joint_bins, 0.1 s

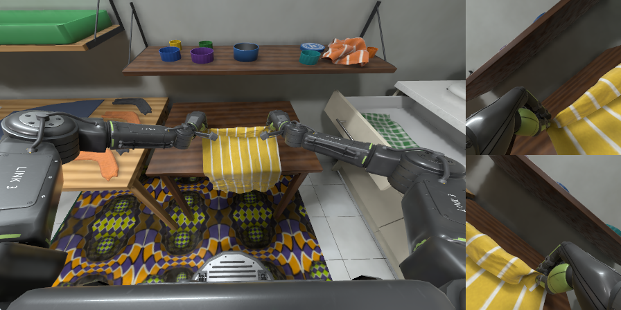R joints 71 42 -90 88 2 -39 86, 666 -182 861, 54 7 -84, 83 11 54, 0, tips 14 36 125, 22 50 125, 4 51 126, -13 48 122, -27 49 110. L joints 91 30 -121 87 2 -44 113, 666 122 858, 53 -7 -84, -84 12 -54, 0, tips 13 -39 125, 22 -49 125, 4 -50 125, -13 -47 122, -27 -49 109. Torso joints 363. Base. Head -1 50. Camera 91 -2 1328, 65 -1 -76, -2 -100 0

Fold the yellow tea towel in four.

128 128 128 129 128 127 128 0 128 128 128 128 128 128 128 128 128 128 128 128 128 128 128 128 128 128 129 128 127 128 0 128 128 128 128 128 128 128 128 128 128 128 128 128 128 128 128 145 128 128 128 128
